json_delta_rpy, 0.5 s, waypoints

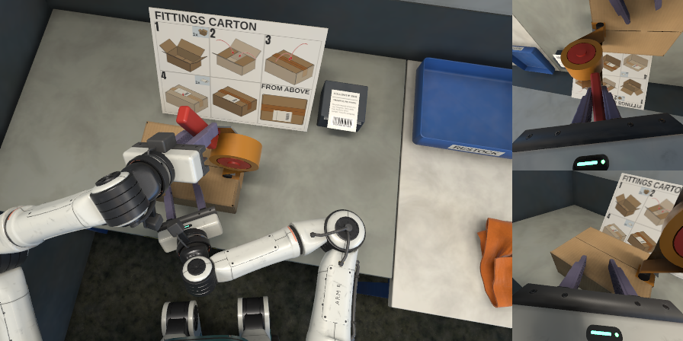R 491 21 125, 84 23 -50, 26 -96 0, 54. L 547 -64 323, 65 -37 -67, 21 93 -31, 22. Base. Camera 268 -148 995, 27 -1 -96, -6 -100 0

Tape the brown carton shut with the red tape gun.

{"right": {"position": {"x": -5.1, "y": -0.7, "z": -14.4}, "rotation": {"roll": -0.3, "pitch": 0.3, "yaw": -0.1}, "grip": 0.00}, "left": {"position": {"x": 17.8, "y": 78.5, "z": -10.7}, "rotation": {"roll": -7.4, "pitch": 2.1, "yaw": -0.3}, "grip": 0.00}, "base": {"forward": 0.1, "left": -0.1, "turn_left": 0.0}}
